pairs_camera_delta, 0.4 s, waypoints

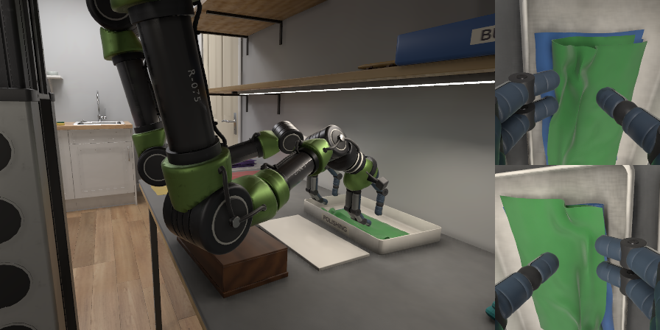R 310 124 770, 34 88 32, -86 43 -27, 29, tips 0 -24 146, 12 22 147, -12 22 146. L 244 91 927, 34 88 33, 86 -43 27, 29, tips 0 24 146, 12 -22 147, -12 -22 146. Base. Camera 1147, 1 -98 -20

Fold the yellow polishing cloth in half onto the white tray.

R: position x=-7 y=-20 z=-6 rotation rx=-4.4 ry=-2.1 rz=+10.5 grip=+26 thumb thumb_x=+0 thumb_y=-13 thumb_z=+0 index index_x=+0 index_y=+13 index_z=+0 middle middle_x=+0 middle_y=+13 middle_z=+0 | L: position x=-7 y=-19 z=-6 rotation rx=-4.7 ry=-2.2 rz=+10.6 grip=+25 thumb thumb_x=+0 thumb_y=+12 thumb_z=+0 index index_x=+0 index_y=-13 index_z=+0 middle middle_x=+0 middle_y=-13 middle_z=+0 | base forward=+0 left=+0 turn_left=+0.0
